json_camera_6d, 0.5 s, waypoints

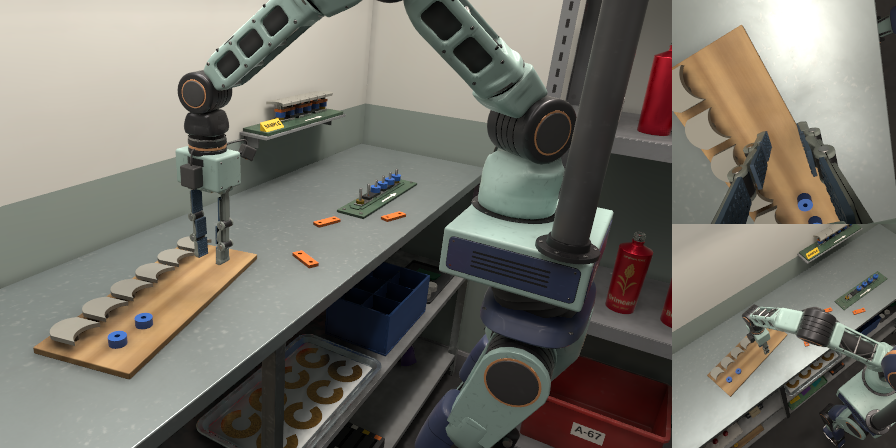R -225 44 1014, -5 92 38, 86 24 -45, 38. Base. Camera 531, 6 -92 -38
{"arm": {"position": [-0.225, 0.044, 1.014], "rotation": [0.510, -0.308, 0.803, 0.859, 0.236, -0.455], "gripper": 0.038}, "base": [0.000, 0.000, 0.000]}

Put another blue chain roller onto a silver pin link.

{"arm": {"position": [-0.304, 0.096, 0.899], "rotation": [0.509, -0.302, 0.806, 0.859, 0.241, -0.452], "gripper": 0.038}, "base": [0.000, 0.000, 0.000]}
